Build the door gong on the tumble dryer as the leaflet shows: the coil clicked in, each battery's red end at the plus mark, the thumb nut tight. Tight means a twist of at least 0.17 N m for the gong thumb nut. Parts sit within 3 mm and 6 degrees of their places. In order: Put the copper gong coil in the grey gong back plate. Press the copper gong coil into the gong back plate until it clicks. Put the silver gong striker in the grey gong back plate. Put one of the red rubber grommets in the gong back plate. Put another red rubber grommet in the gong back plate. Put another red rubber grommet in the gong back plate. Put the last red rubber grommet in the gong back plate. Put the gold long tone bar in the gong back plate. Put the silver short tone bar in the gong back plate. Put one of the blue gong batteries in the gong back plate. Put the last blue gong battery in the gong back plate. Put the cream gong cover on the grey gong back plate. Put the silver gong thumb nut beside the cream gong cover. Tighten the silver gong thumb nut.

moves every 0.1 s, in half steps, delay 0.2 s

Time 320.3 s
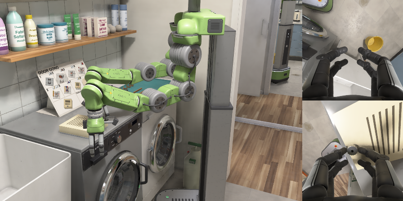C520 R431664633505600505427500568025t519479647i518521647m482521647r482480647e492607674 L445655533502600491514491401025t518520646i518480647m482480646r482520646e503617583

Rt500510496i500486495m500487495r500513495
R502498502t500514494i500480492m500481492r500519492
hold
Rt500514495i500481492
Rm500493497r500507497
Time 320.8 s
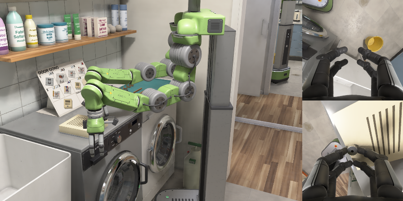C520 R431664633505600505427500568019t519483646i518517646m482506642r482494642e492607674 L445655533502600491514491401025t518520646i518480647m482480646r482520646e503617583

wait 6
R504498500500510500500
R506498499500532500500
R507498495500562500500e498500498 Le498502498
R507498491500592502500
R507498487500610502500
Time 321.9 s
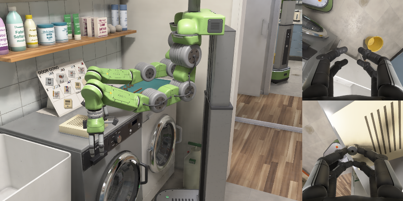C520 R432664632506600505434500575018t519483646i518517646m482506642r482494642e492608674 L445655533502600491514491401025t518520646i518480647m482480646r482520646e503617583

R503498486500616500500
R500498486500618500500
R498498486500618500500
R495498487500618500500
R491498491500616500500
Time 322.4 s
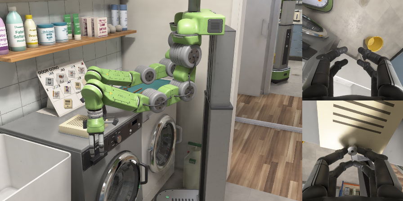C520 R432664628507600498526500597018t519483646i518517646m482506642r482494642e491612673 L445655533502600491514491401025t518520646i518480647m482480646r482520646e503617583

R489498493500616502500
R488498497500618502500
R486498500500618500500
R486498502500618500500
R487498507500618500500
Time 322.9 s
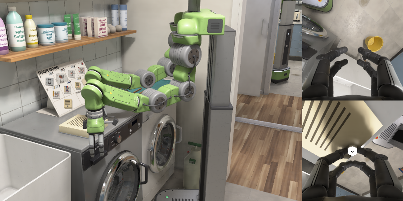C520 R429664625501600494597500522018t519483646i518517646m482506642r482494642e491618673 L445655533502600491514491401025t518520646i518480647m482480646r482520646e503617583

R489498511500618500500
R491498513500618500500
R494498515500618502500
R496498518500616502500
R500498518500616500500
